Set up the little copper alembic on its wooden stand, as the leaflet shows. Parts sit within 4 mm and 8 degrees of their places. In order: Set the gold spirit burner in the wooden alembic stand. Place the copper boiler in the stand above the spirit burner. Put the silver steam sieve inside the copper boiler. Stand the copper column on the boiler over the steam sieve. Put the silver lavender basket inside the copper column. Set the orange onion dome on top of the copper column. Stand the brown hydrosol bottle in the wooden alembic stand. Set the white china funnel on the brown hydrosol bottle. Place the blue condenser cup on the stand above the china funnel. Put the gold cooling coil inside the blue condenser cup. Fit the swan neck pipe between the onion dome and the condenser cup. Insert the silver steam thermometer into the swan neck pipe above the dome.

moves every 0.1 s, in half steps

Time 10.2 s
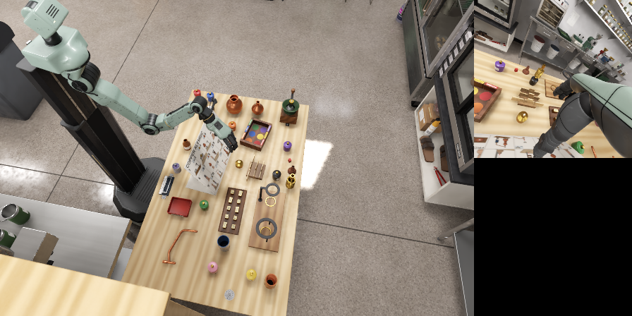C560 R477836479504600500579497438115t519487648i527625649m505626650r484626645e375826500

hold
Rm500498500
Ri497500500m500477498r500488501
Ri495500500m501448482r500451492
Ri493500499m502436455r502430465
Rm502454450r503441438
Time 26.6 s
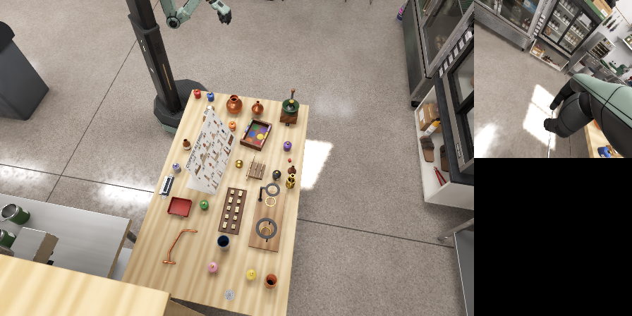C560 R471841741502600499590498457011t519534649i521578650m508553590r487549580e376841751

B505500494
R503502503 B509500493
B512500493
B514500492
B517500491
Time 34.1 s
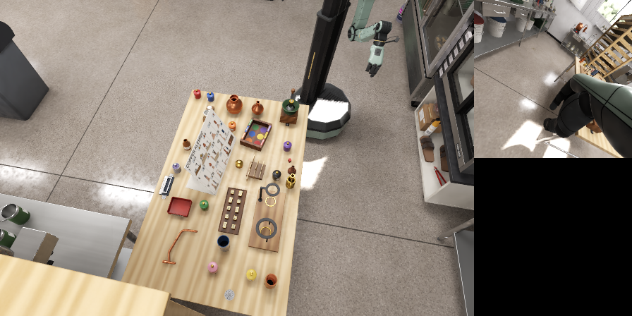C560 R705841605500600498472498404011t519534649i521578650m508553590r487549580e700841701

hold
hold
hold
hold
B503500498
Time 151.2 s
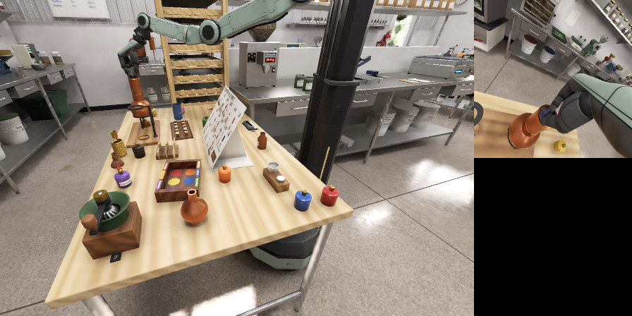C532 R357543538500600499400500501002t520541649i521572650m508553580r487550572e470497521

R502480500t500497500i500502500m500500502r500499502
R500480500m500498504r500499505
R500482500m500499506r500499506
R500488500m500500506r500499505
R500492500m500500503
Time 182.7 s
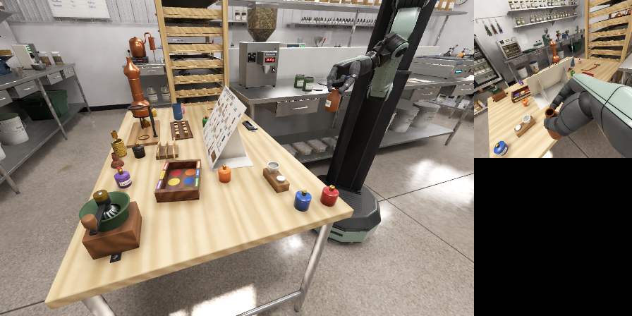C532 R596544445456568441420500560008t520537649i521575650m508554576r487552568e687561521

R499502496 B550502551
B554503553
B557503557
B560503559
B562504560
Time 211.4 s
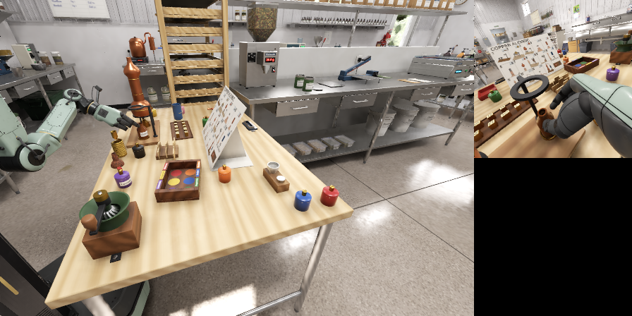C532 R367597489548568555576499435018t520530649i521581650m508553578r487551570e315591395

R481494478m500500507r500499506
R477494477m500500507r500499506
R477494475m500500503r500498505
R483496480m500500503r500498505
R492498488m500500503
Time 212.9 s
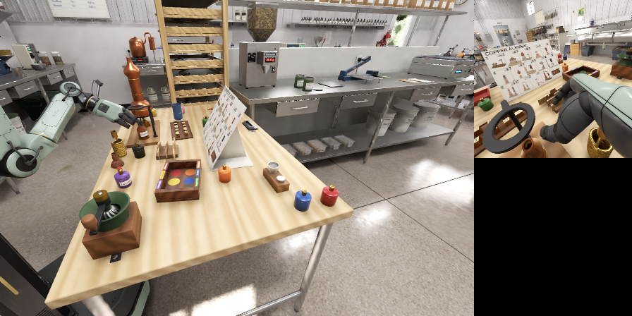C532 R380589475545573552578496438040t519515649i520597650m508553589r487548580e315591388

R593492448492502500500t500490500i500510500
R591504444492506500500
R587510442494508500500
R587514440498510500500
R584516438500512498500
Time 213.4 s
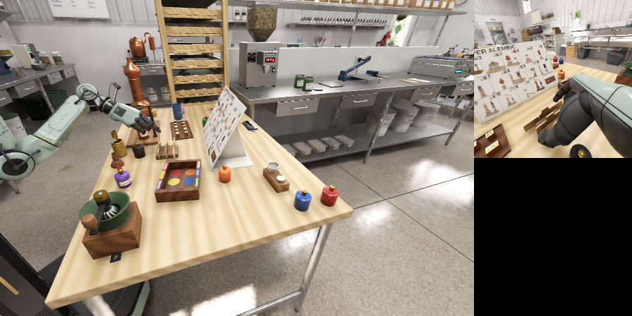C532 R405590460546576546575494434052t520507649i520605650m508553589r487548580e313591386

R584518438500512498500
R587516440500512498500
R587514440502512498500
R587512440502510498500
R589510440504508496500
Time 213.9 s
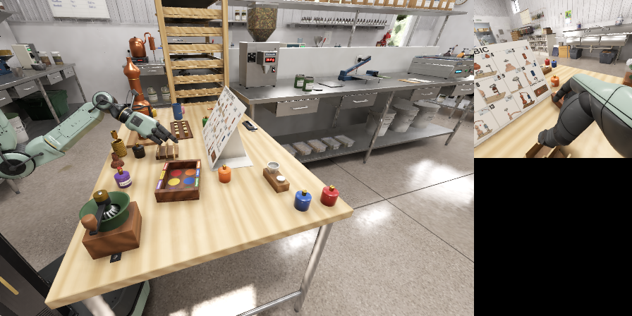C532 R429594443551575543569495428052t519507649i520605650m508553589r487548580e314591389

R591504442504506494500
R591500444504506494500
R591498446506506494500
R591496446506504492500
R591496444506502492500
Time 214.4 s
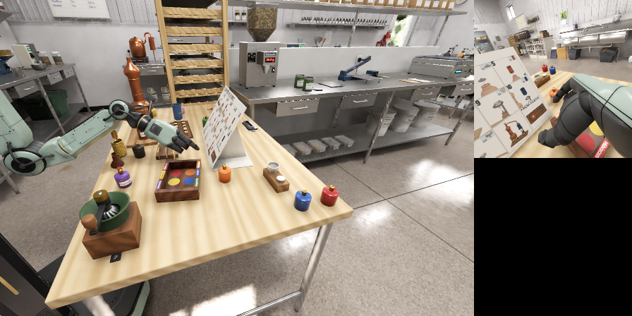C532 R454594428556570545566495425052t519507649i520605650m508553589r487548580e324590394

R591498442508502494500
R591500440508504494500
R591502442506504494500
R591504444506504494500
R593506448506504494500
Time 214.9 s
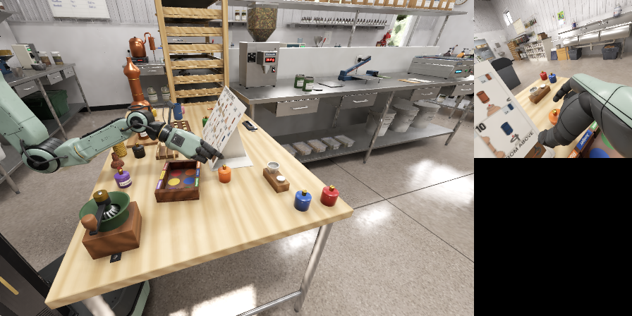C532 R479594412560563549565497424052t519507649i520605650m508553589r487548580e340588394

R595508454506504494500
R597508460506504494500
R601510467506504494500
R601510475508502496500
R596512484508502496500
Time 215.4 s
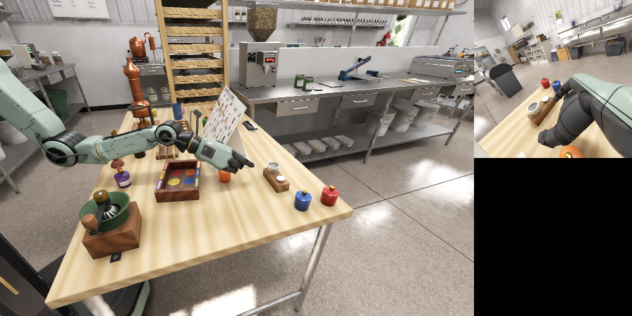C532 R507596403564557552563499423052t519507649i520605650m508553589r487548580e361580392

R590514490506502496500
R582516498504500496500
R572518506504500498500
R550518511
R526514509
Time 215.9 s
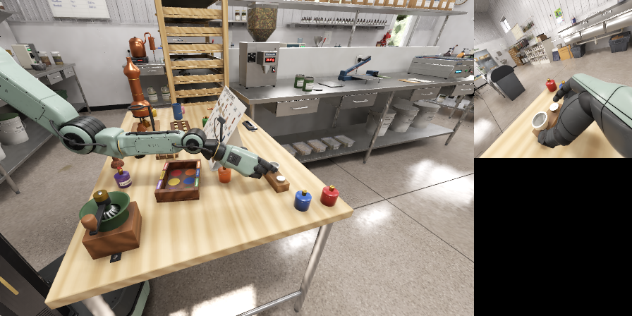C532 R525600403565554554564501423052t519507649i520605650m508553589r487548580e380567392

R510508508500502498500
hold
R500500502500500500500
hold
R500500500
hold
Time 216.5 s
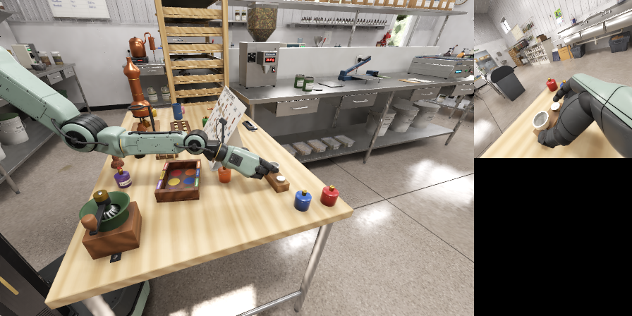C532 R526601404565553554563500423052t519507649i520605650m508553589r487548580e382566392

hold
R500500502i500501500
R508504506t500504500i500498500
R516508512t500505500i500497500
R522516517
R527520523t500504500i500496500
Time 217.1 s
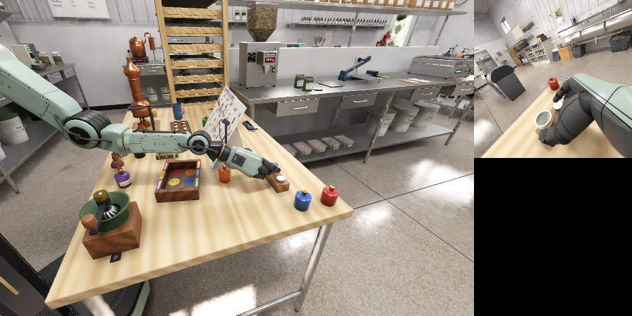C532 R529603406565553554563500423047t519512649i520603650m508553589r487548580e386562393

R527520523t500504500
R522520517i500496500
R512514510t500504500i500496500
R504508506t500504500i500496500
Ri500496500
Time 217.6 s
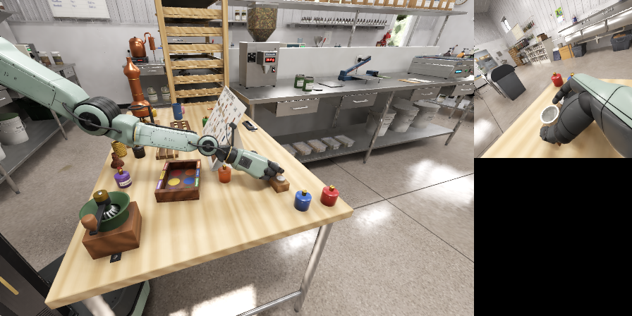C532 R534608410565553554563500423038t519517649i520597650m508553589r487548580e395553396

Rt500504500i500495500
Rt500504500i500495500
R500500500t500504500i500495500
Rt500504500i500494500
Rt500504500i500494500
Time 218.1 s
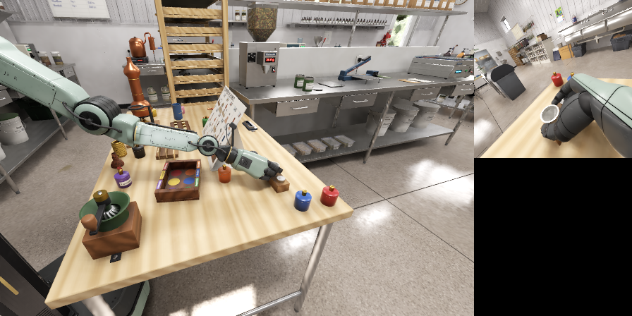C532 R534608410565553554563500423029t519523649i520589650m508553589r487548580e395553396

Rt500504500i500494500
Rt501500500i500498500
Rt500504499i500495499m500500499r500500499
Rt501507499i501493499m500499496r500500496
hold
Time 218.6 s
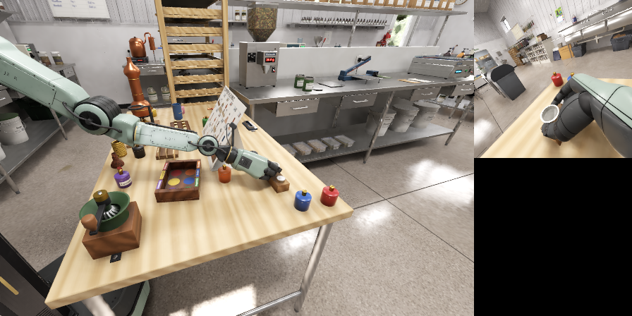C532 R534608410565553554563500423026t519524649i520586650m508552587r487548577e395553396

Rt501508499i501492499m500500496r500500496
Rm500500496r500500497
Rm500500496r500500497
R500498500t500507499m500500496r500500497
R500490500
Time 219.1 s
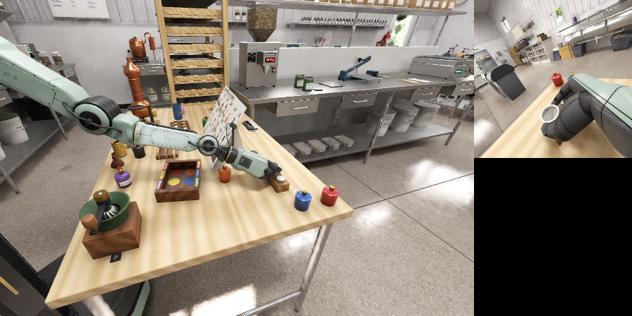C532 R534608410565553554563500423025t519524649i520586650m508552581r487548572e395553396

R500480500m500501497r500501498
R498466500
R494456498
R480458499500502498500r500502498
R464468497500504498500
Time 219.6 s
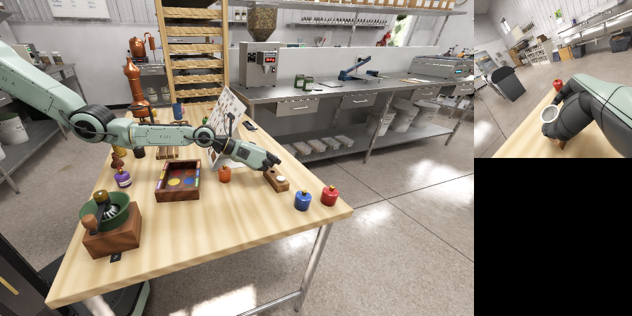C532 R531598410566553553562500422026t519524649i520586650m508553578r487550570e389559396

R454474497500504500500
R444476495500504500500
R434480496500504500500
R426482498500504498500
R418482502500506498500
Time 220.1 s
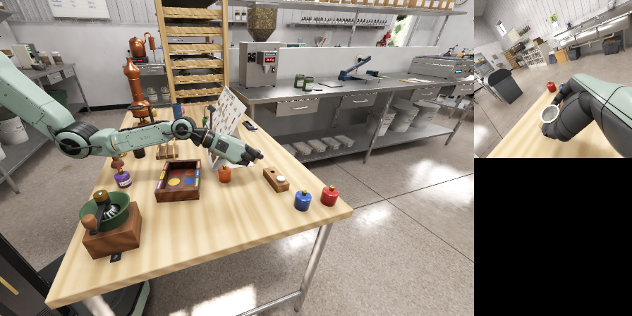C532 R514592408569553550559500419026t519524649i520586650m508553578r487551569e372574395

R408482504500506500500
R400482511500506500500
R394482517500506500500
R397484525500506500500
R399484535502504500500
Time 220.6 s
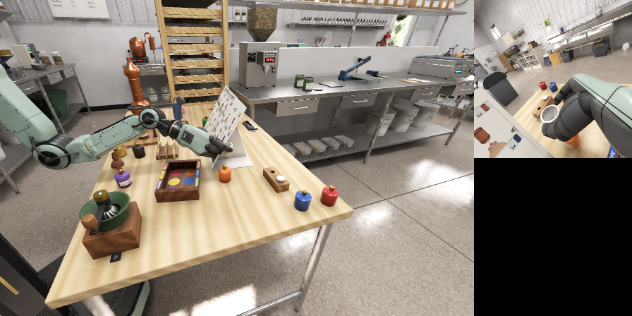C532 R486587413572553545553500415026t519524649i520586650m508553578r487551569e348585396

R401484545502504500500
R405486550
R407486554500502500500
R409486558
R412488564500500500500
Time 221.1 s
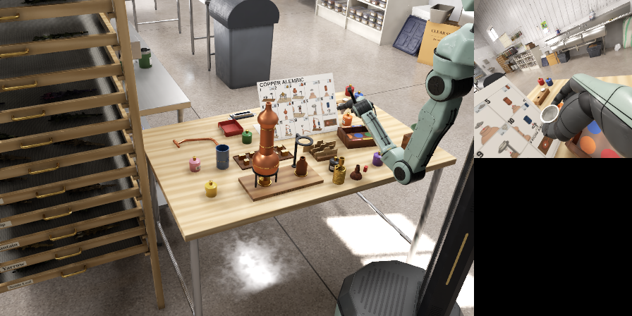C533 R632736739451553569582500558026t519524649i520586650m508553578r487551569e673743612

R441488409500500500500
R441488409
R441488409500500500500
R445492407
R447492405500500500500
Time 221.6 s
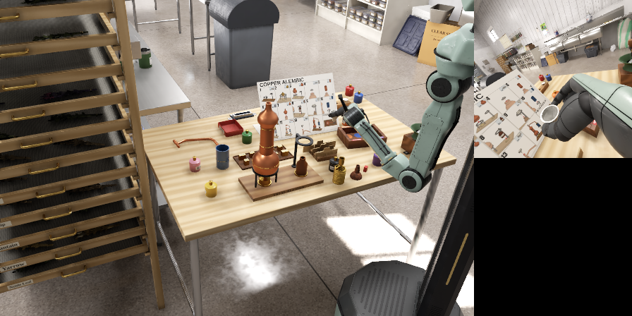C533 R616732713452553570582500557026t519524649i520586650m508553578r487551569e676744602

R453494403500502500500
R459496400
R468498396
R474500394500502502500
R480504393
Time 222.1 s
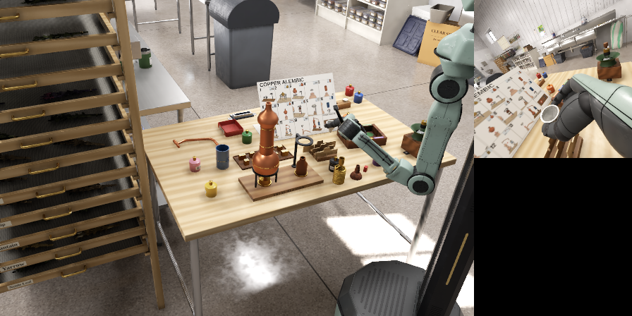C533 R608731685454553571584500554026t519524649i520586650m508553578r487551569e681744598

R480504393498498500500
R478506395498492500500
R474508396500490500500
R465508400500484500500
R457508404500478500500
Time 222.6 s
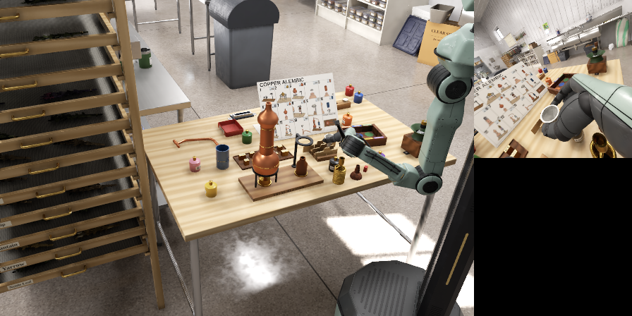C533 R601733656447553567579500562026t519524649i520586650m508553578r487551569e685744599

R447510411500472500500
R438512421500468498500
R435514438498470500500
R438514461498474500500
R455512482500482500500
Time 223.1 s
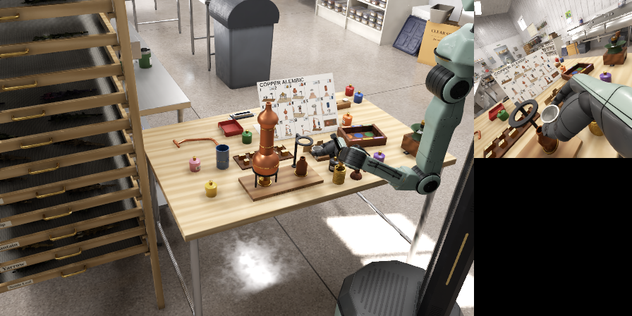C533 R585736639433553552561500579026t519524649i520586650m508553578r487551569e683744599

R474508497
R488506501
hold
hold
R500500500500498500500
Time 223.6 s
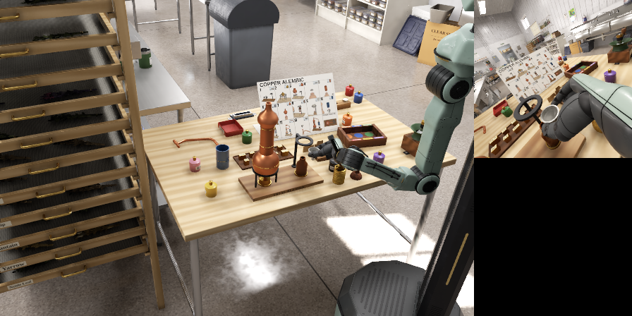C533 R582737639432553551560500580026t519524649i520586650m508553578r487551569e682744599

hold
hold
R494500506
R487500509
R479500515498500500500
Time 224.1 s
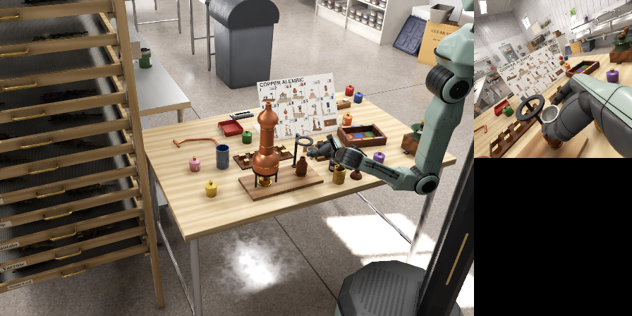C533 R580737640432553550559500581026t519524649i520586650m508553578r487551569e682744599

R473502519
R471502520
R473502521
R479502517
R485504511
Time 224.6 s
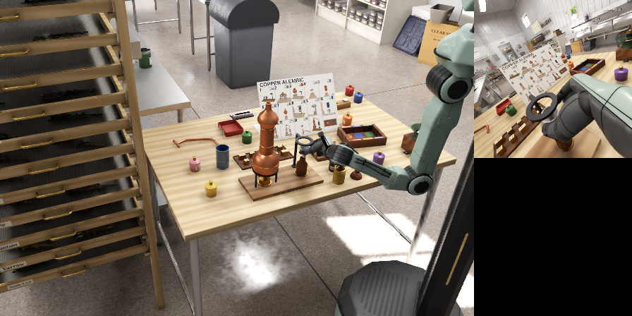C533 R573738646432554550559500581026t519524649i520586650m508553578r487551569e675744598

R492510506
R496516502
R498518500
R500518500
R500514500
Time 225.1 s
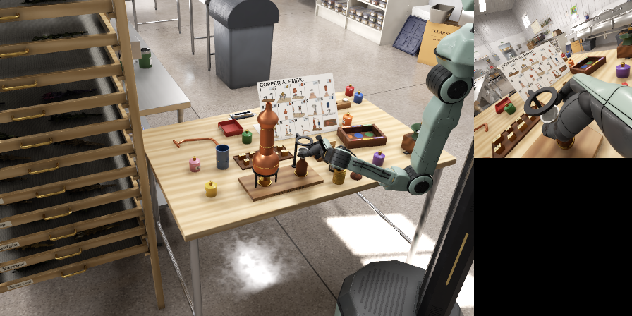C533 R572743646432554550559500581026t519524649i520586650m508553578r487551569e676744598

R500510500
R500504500498500500500
hold
hold
hold
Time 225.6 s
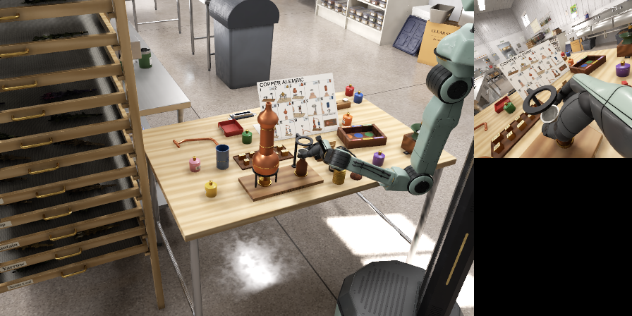C533 R572744646432554549559501581026t519524649i520586650m508553578r487551569e676744598

R502500498t501504499i500496499
R504500498t499500500i500499500
R506498496t500499500i500501500
R508498494
R511498491t500499500i500501500
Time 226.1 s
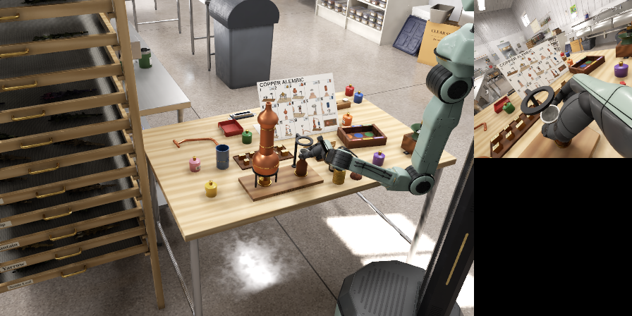C533 R574743645432554549559501581028t519523649i520587651m508553578r487551569e677744598

R515496489t500499500i500501500
R517494489t500495500i500505500m500500501r500500501
R519496487t500493500i500509500m500499505r500498505
R521496485t501494500m500500507r500498507
R523494483t501497500m499500507r500498508
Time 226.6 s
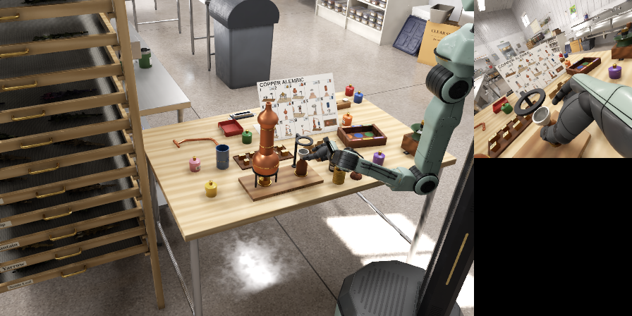C533 R579742641432554549559501581039t519516649i519596651m508553584r487549575e681744599

R527492481t501500500m499500506
R527494479r500500503
R521496485r500500502
R510498493i500499500m500500501
R504500496
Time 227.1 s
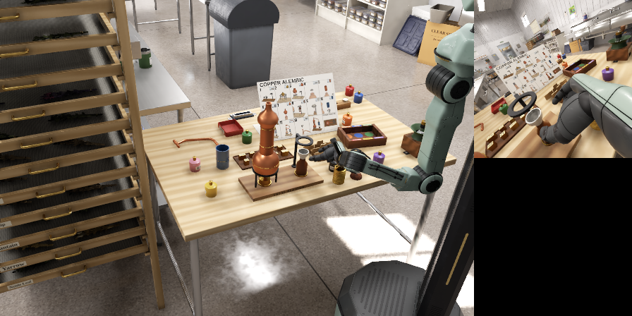C533 R584741637432554549559501581039t520516649i519596651m508552589r487549580e686744600

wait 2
Ri500500499
E501500
E515501
E542501
E575502
